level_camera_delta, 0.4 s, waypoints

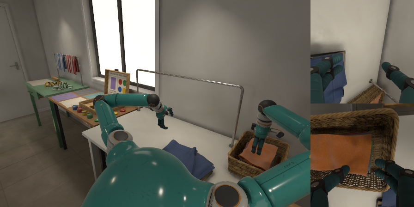R 520 519 716, 11 99 12, -64 16 -75, 50, tips 0 -34 145, 12 33 146, -12 33 146. L 82 493 968, 40 77 49, 49 -64 59, 79, tips 0 49 146, 12 -48 147, -12 -48 147. Base. Camera 695, 0 36 93, 100 0 0

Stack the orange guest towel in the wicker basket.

R499490494500500500504t500496500i500503500m500503500 L500500500500500500501t500500500i500500500m500500500 B500500500
